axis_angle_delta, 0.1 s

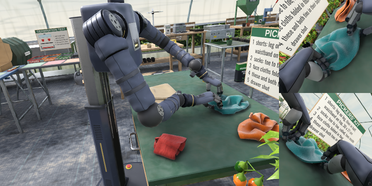R 500 96 849, 68 18 -71, 68 18 71, 4, tips 15 36 125, 21 56 126, 4 55 125, -13 55 122, -28 57 109. L 509 240 837, 12 -4 -99, -92 36 -13, 7, tips 15 -35 124, 21 -58 125, 4 -55 125, -13 -55 122, -28 -55 110. Base. Camera 339 -830 1317, -24 89 -38, 97 22 -9

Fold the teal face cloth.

right position: 0.0 0.0 -0.2; rotation: -0.11 0.95 -0.30 0.2; gripper: 0.0; thumb: 0.0 0.5 0.0; index: 0.0 -0.5 0.0; middle: 0.0 -0.5 0.0; ring: 0.0 -0.6 0.0; little: 0.1 -0.5 0.0
left position: 0.2 -0.1 -0.3; rotation: -0.71 -0.70 0.06 0.4; gripper: 0.0; thumb: 0.0 -0.5 0.0; index: 0.0 0.5 0.0; middle: 0.0 0.5 0.0; ring: 0.0 0.5 0.0; little: 0.0 0.6 0.0
base: 0.0 0.0 0.0
